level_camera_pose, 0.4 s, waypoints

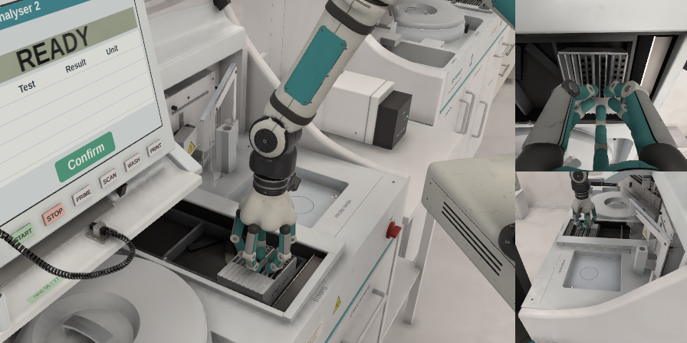R 37 730 890, -5 100 -8, 10 -7 -99, 25, tips 0 -21 147, 19 -6 146, 12 16 146, -12 16 146, -19 -6 146. Camera 792, 2 52 85, 100 -4 0
R509682472495600492510493401025t500500500i500500500m500500500r500500500l500500500

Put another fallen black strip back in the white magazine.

R503679477496600496476495403044t500491500i510497500m506508500r494508500l491497500
